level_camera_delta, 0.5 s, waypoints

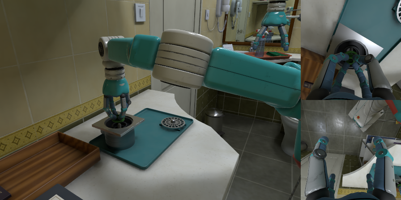R 471 111 848, 0 100 0, -94 0 -33, 126, tips 0 -73 123, 72 0 123, 0 72 123, -72 0 123. L -112 290 617, -1 100 0, 77 0 64, 15, tips 0 14 123, 15 0 123, 0 -14 123, -12 0 123. Base. Camera 400, -1 36 93, 100 2 0

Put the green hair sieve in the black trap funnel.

R500500500 L502507500500500500486t500492496i487500494m500513493r514500493 B500500500
